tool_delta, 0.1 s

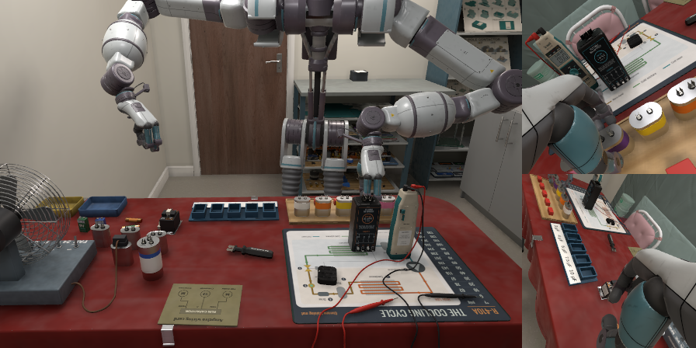R -378 405 1157, -1 100 -1, 70 0 -71, 10, tips 24 37 133, 26 80 136, 8 54 93. L 333 537 1048, 0 100 0, -1 0 100, 44, tips 21 -26 153, 34 -90 155, 9 -91 154. Base. Camera 600, 0 39 92, 100 1 0

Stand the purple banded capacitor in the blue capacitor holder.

R500500500t500500500i500500500m500500499 L500500500500500500492t500495500i500505500m500504500 B500500500
